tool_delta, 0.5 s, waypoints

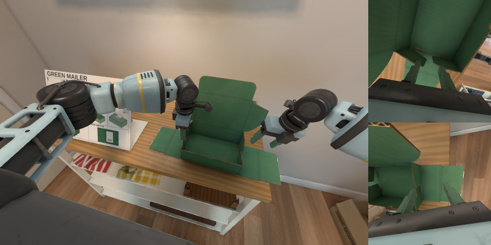R 295 422 331, -18 97 19, 97 20 -11, 68. L 2 450 405, -1 100 0, -20 0 -98, 45. Base. Head 15 44. Camera 532, 0 69 72, 100 0 0

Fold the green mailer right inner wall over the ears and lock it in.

R474556537484483518523 L499500508499500500501 E497500
